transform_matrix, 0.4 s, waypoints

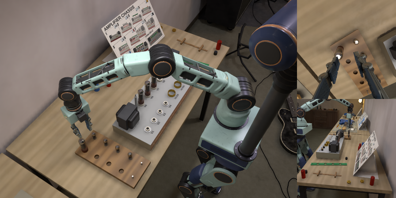R 563 362 989, -1 -1 -100, -27 -96 1, 43. Base. Camera -18 771 2040, 32 -53 -79, -86 -51 0
matrix: 0.962 -0.273 -0.011 0.563 -0.273 -0.962 -0.011 0.362 -0.007 0.014 -1.000 0.989; gripper: 0.043
base: 0.000 0.000 0.000

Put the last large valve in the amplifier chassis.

matrix: 0.969 -0.248 -0.003 0.569 -0.248 -0.969 -0.007 0.386 -0.001 0.007 -1.000 0.977
